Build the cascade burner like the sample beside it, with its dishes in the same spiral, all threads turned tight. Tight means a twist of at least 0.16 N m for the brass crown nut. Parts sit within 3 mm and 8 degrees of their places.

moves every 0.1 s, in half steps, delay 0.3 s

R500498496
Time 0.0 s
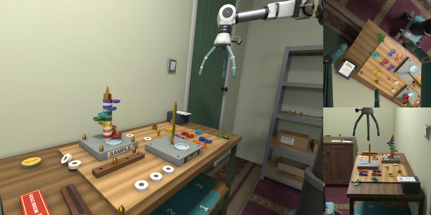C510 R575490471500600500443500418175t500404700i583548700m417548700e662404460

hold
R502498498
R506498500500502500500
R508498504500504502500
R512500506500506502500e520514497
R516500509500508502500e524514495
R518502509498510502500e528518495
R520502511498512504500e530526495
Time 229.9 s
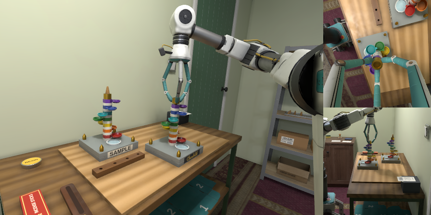C510 R516518411500600499514501599024t500481699i516509699m484509699e599467433

R500496498500634500500
R500496496500634500500e508492496
R500496496500632500500
R500496496502632500500
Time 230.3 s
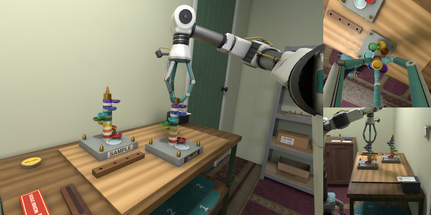C510 R516518411500600500581500558024t500481699i516509699m484509699e599465432

R500496496502632500500i486492494m513490494e508490496
R500496498502634500500
R500494496500634500500
R500496496500634500500e506492496
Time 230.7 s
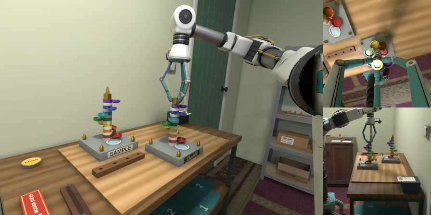C510 R516518411500600500598500481024t500481699i516510699m484509699e600463431

R500496496500634500500
R500494496500632500500e506488494
R500496498500632500500
R500494498500632500500e506488494
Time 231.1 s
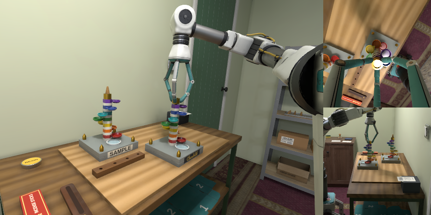C510 R515518411500600500553500415024t500482698i516510699m484509698e601461430

R500496496500634500500
R500496496500634500500e506488494
R502496496500630500500m512490495
R502494496500610500500
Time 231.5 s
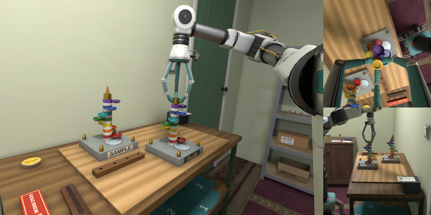C510 R515518411500600500475500403024t500481699i517510699m484509698e601459429

R500494496500586500500e504492496
R500494496500550500500
R500494496500524500500
hold
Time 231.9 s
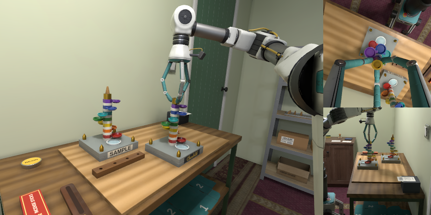C510 R516518411500600500416500446024t500481699i516509698m484509698e602457429

hold
hold
hold
hold
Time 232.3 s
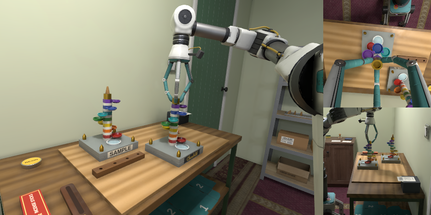C510 R515518411500600500408500460024t500481699i516509698m484508698e602456428

R500492496
hold
Ri486491495m513491496
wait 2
R500494496500496500500t500506498i493495497m507496497
R500492496500492500500t500501500i499500500m500500499
R500492496500488500500t500499500i501501500m499500500
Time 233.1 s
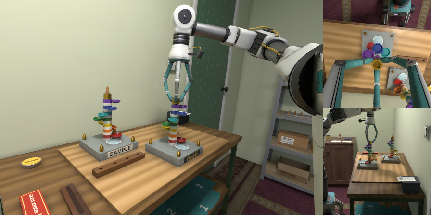C510 R516518411500600500408500460025t500481699i516509699m484509699e602456428

R500494496502484500500t500499500i501501500m499501500
R500496496502470500500t500498500i502501500m499501500
R500498496500450500500t500498500i502501500m498502500
R500498498500420500500t500498500e502512504
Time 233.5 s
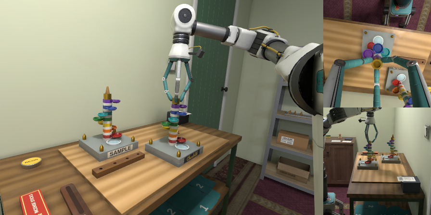C510 R515517411500600500411500454029t500479699i518511699m482509699e602456428

R500500498500396500500
R502498498502382500500t500499500i501500500m499501500
R502498496502376500500t500499500i502501500m499501500e502516506
R502498496500374500500t500498500m499501500
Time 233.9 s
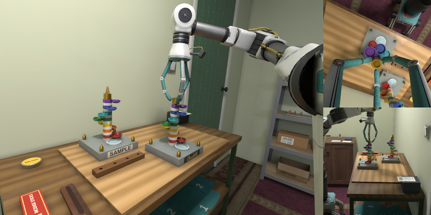C510 R515517411500600500438500421033t500477699i519512699m480511699e602457429

R500498496500374500500m499501500
R500500496500374500500e500516506
R500498498502374500500
R500498496502374500500
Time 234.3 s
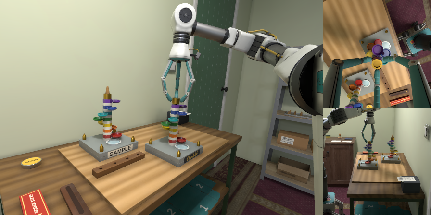C510 R516517411500600500510500401037t500475699i521512699m479512699e601460430

R500498496500374500500
R500498498500374500500e502514504
R500498498500374500500
R502498496500374500500
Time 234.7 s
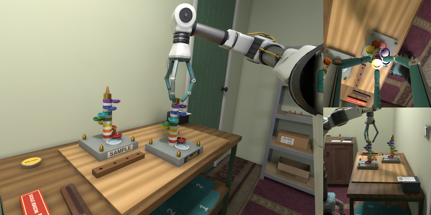C510 R515517411500600500577500436037t500475699i521513699m478512699e600462431

R500498496500374500500e500512504
R500498498500374500500
R500498498500374502500
R500498496500374500500
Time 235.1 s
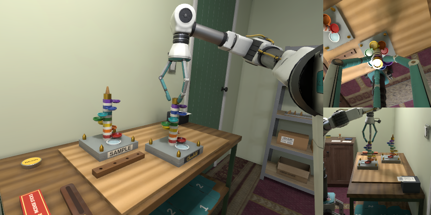C510 R516517411500600499600500508037t500475699i521513699m478512699e600464432

R500498498500374500500e502512504
R500498496500374500500
R500496496500374500500
R502498496500374500500
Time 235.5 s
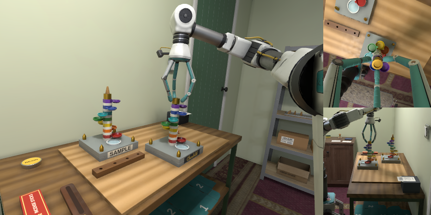C510 R515517411500600499566500575037t500475699i521513699m478512699e599466432

R500498498500376500500e504512504
R500498498500394500500
R500498496500420500500
R500498496500452500500
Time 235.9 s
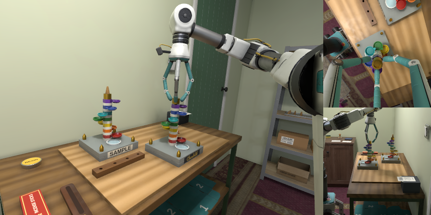C510 R516517411501600499495501600037t500475699i521513699m478512699e598468433

hold
hold
hold
hold
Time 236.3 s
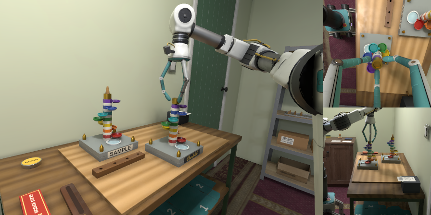C510 R515517411501600499459501591037t500475699i521513699m478512699e598468433

hold
hold
R500502498
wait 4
R502498496500504500500t500504500i496498500m504498500
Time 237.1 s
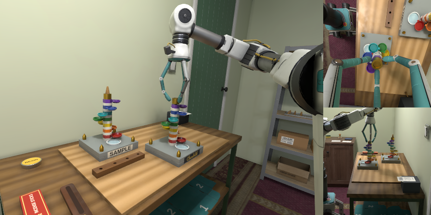C510 R515518411501600499459501591037t500475699i521513699m478512699e598469433

R502498496500512500500t500510500i491495500m509495500
R500498496500530500500t500511500m509495500
R500498498502552500500t500505499i493495498m508496498
R500498498502582500500t500513494i480489491m519488491e510496498
R500500498500606500500t500523490i468483485m531480484
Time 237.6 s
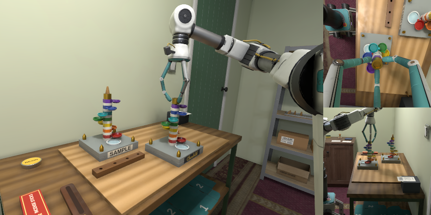C510 R516518411501600499463501593027t500480699i517510700m483510700e598469433

R500498496500622500500t500525489i467484484m531480484e514490496
R502498496500628500500t500524491i468485485
R502496496500628500500m530479485
R502498496500628500500
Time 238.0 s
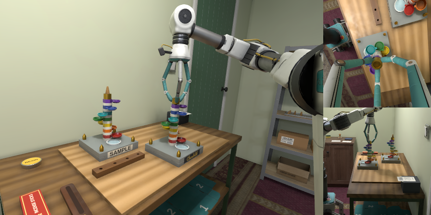C510 R516518411500600499513501599024t500482698i516508699m485510699e598467433

R502498496500628500500i467485485m529478485e510494496
R502498496502628500500
R502496496502628500500
R502498496500630500500e512492496
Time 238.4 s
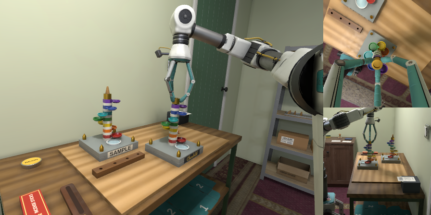C510 R516518411500600499579500561023t500482698i516508699m485511699e599466432

R500498496500630500500
R500498496500626500500i467486485m529478484
R500496494502606500500
R500496496500584500500e508492496
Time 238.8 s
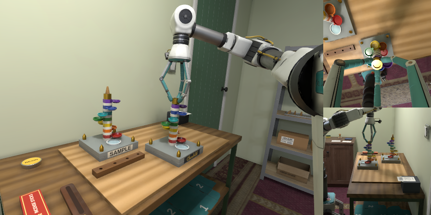C510 R516518411500600499599500486023t500482698i516508698m485510699e600463431

R500496494500558500500
R500496496500542500500
R500498494502532500500
R500498494502528500500
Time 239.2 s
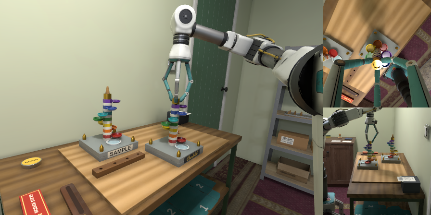C510 R516518411500600500572500431023t500482698i515509698m484509699e601462431

R500496494502528500500
R500496496500528500500
R500496496500528500500
R500496496500528500500
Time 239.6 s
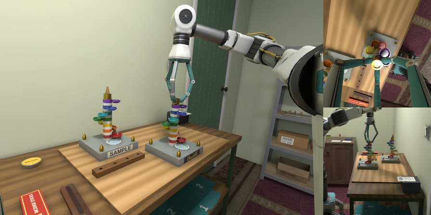C510 R516518411500600500557500418023t500482698i515509698m484509699e601461431

R500496496500528500500
R500498496500528500500
R500498496500528500500
R500496496502528500500
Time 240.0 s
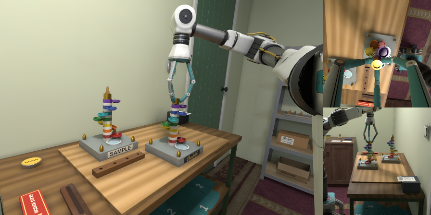C510 R516518411500600500541500409023t500482698i515509698m484509699e601461430

R500496496502528500500t500523492m530477484
R500496496502528500500
R500498496500528500500e506498498
R500498496500528500500
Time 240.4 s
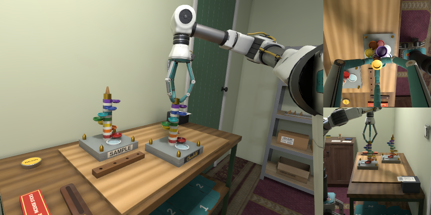C510 R516518411500600500525500403023t500482698i515509698m484510699e601461430

R500496496500522500500i467487485m528476485
R500498496500516500500
R500498496500512500500i465489485m527475485
R500498496500510500500
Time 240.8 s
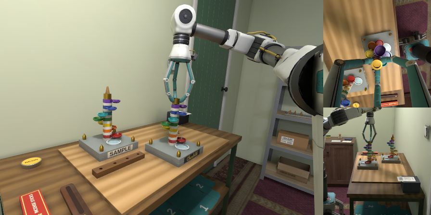C510 R516518411500600500509500400023t500482698i516507698m485510698e601460430

R500496496502510500500
R500496496502510500500
R500498496502510500500
R500498496500510500500i464490485m527475485
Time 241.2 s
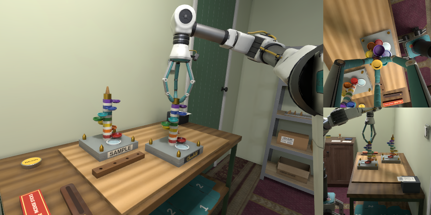C510 R516518411500600500502500400023t500482698i516507698m485510698e601460430

R500496496500512500500
R500496496500512500500
R500498496500498500500
Ri464491485m527474485
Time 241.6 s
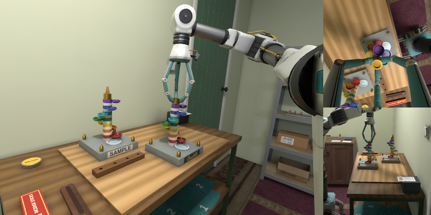C510 R516518411500600500496500400023t500482698i516507698m485510698e601460430

hold
hold
hold
Rt500519494i472490489m523481489
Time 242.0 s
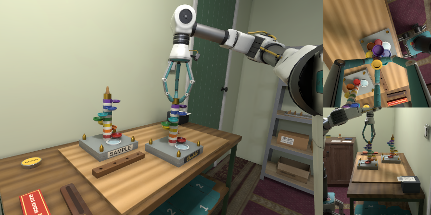C510 R516518411500600500497500400023t500482698i516508698m484509698e601460430

R500496496t500507498i490495497m509492497
R500494496t500499500i502498500m499500500
R500492498i502499500m499500500
R500480498t500499500i502499500m498500500
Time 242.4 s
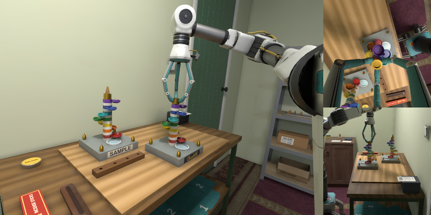C510 R516518411500600500497500400024t500481698i515510698m484509698e601460430

R502464500t500499500i502500500m498501500
R502446514502502500500t500498500m498501500
R503440536i502501500m498501500
R505450574502502500500t500498500i503502500m497501500
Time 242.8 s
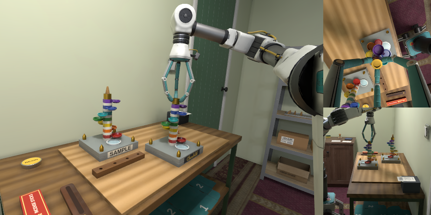C510 R516516411500600500497500400028t500479698i518509699m482510699e601459430

R508470608504502502500t500498500i502502500m498501500e516508501
R510502630t500498501i502502500e520520505
R511532636506502502500m499501500e518526507
R509556632506502502500t500499501
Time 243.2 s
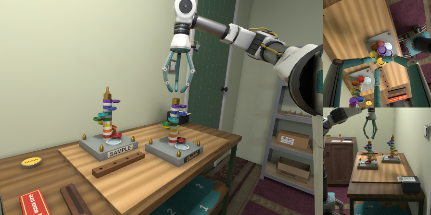C510 R516507420499600501496501400034t500477698i521511699m480511699e602458429

R510570626508502502500
R510580620508502502500
R510584616508502502500
R508588614508504502500
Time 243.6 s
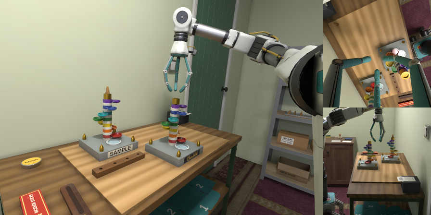C510 R517513444498600503494503400037t500475699i522512699m478512699e604463431

R508590612508502502500
R508590612508502502500e486528510
R508590612508502502500
R508588612
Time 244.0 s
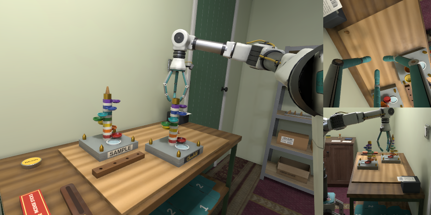C510 R518528466497600506493506400038t500475700i522512699m478512699e604470433

R508588612506502502500
R508582612506502502500
R506572606508502502500
R505552586506502502500
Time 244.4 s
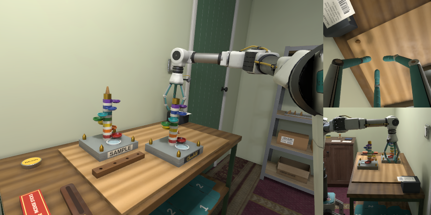C510 R520545487497600509492509401038t500475700i522512699m478513699e598475435

R502534560
R503514530
hold
R500498498
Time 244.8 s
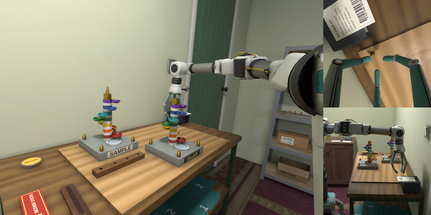C510 R520558506496599511490511401038t500475700i522512699m478513699e589480436

hold
R500498496
Rt500503500i498500500m501499500
R502506496t500505500i496499500m503498500
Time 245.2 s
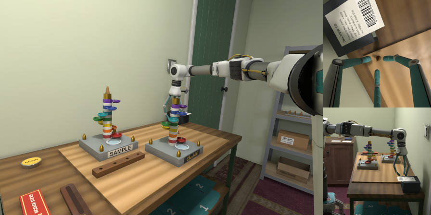C510 R520559508495599512490511401038t500475700i522512699m478513699e588481436

R502516496i496498500
R502526496500498502500t500501500i501500500m500501500
R500528496t500505499i495497499m505497499
R500528496t500501500i499499500m501500500
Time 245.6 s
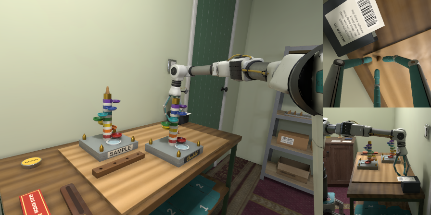C510 R520561508496599512490512401031t500479699i519511699m481511699e588481436

R500526496t500503499i496498499m503498499
R500516496t500498501i501501501m499500501
hold
hold
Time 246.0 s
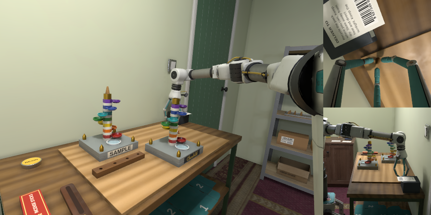C510 R520566508495599512491511401026t500481699i517510699m483510699e588484436

Rt500499500
hold
Rt500504500i498498500m502499500
Rt500506500i496497500m504498500
Ri496497500m504498500
Rt500506500i495498500m504498500
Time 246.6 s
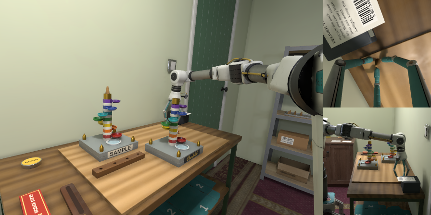C510 R520567508494599512491511401027t500480700i517510700m482510699e589484436

Rt500506500i495498500m504498500
Rt500506500i495498500m504498500
Rt500506500i496497500m504498500
Rt500500499i500499499m504498500
